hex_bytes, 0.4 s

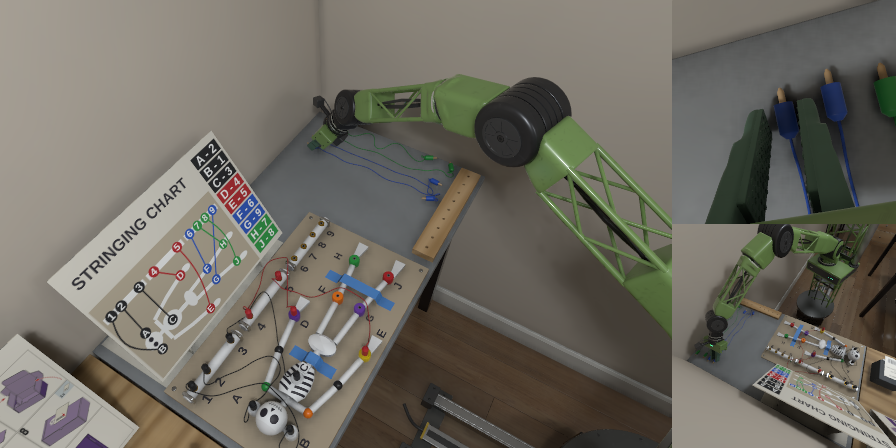R -72 969 1027, -50 81 31, 52 0 85, 21. Base. Camera 979, 0 80 60, 100 0 0

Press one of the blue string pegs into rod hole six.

7D3805836800800800CC1800800800
